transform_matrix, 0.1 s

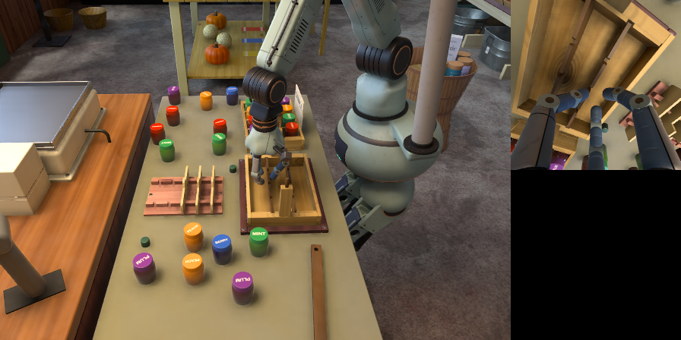R 323 278 69, -3 0 -100, 100 -1 -3, 25, tips 0 -21 147, 18 10 147, -17 10 147. Base. Camera 388 1062 715, -4 -78 -63, -100 4 1
matrix: 0.011 1.000 -0.027 0.323 1.000 -0.011 -0.003 0.278 -0.003 -0.027 -1.000 0.069; gripper: 0.025; thumb: 0.000 -0.021 0.147; index: 0.018 0.010 0.147; middle: -0.017 0.010 0.147
base: 0.000 0.000 0.000

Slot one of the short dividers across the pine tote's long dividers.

matrix: 0.007 1.000 -0.017 0.360 1.000 -0.007 -0.001 0.277 -0.001 -0.017 -1.000 0.094; index: 0.018 0.011 0.147
